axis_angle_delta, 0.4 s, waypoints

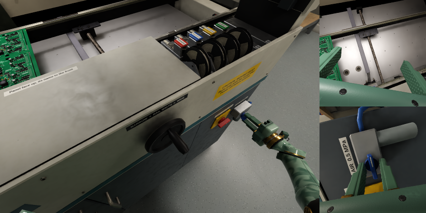R 661 -310 586, 80 57 -18, -14 -11 -98, 25. L 590 340 1184, 56 17 -81, 29 -96 0, 110. Camera 218 14 1193, 58 11 -81, 19 -98 0

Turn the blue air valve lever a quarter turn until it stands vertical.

right position: 0.0 0.0 0.0; gripper: 0.0
